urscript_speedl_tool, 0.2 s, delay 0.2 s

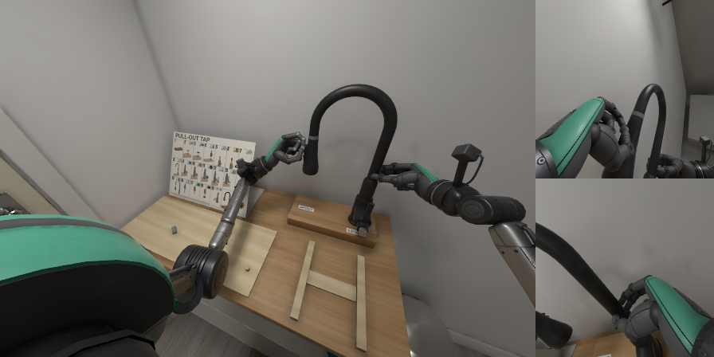R 301 308 417, -68 41 61, 67 -1 74, 18, tips 21 29 124, 23 63 125, 6 61 124, -10 41 61, -22 40 55. L 107 256 501, 91 -8 -40, -23 71 -67, 1, tips 19 -36 104, 18 -58 107, 6 -45 64, -10 -43 57, -22 -42 52. Base. Head 32 31. Camera 1340, -3 59 81, 100 5 0

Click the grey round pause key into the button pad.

speedl(in_tool([0.000, 0.000, 0.000, 0.00, 0.00, 0.00]), a=5) # right
rq_move(245) # right
set_thumb([0.000, 0.000, 0.000]) # right
set_index([0.000, 0.000, 0.000]) # right
set_middle([0.000, 0.000, 0.000]) # right
set_ring([0.000, 0.000, 0.000]) # right
set_little([0.000, 0.000, 0.000]) # right
speedl(in_tool([-0.006, 0.010, 0.024, 0.00, 0.00, 0.00]), a=5) # left
rq_move(255) # left
set_thumb([0.000, 0.000, 0.000]) # left
set_index([0.000, 0.000, 0.000]) # left
set_middle([0.000, 0.000, -0.006]) # left
set_ring([0.000, 0.000, 0.000]) # left
set_little([-0.001, 0.000, -0.006]) # left
set_base([0.000, 0.000, 0.00])
set_head([0.00, 0.00])
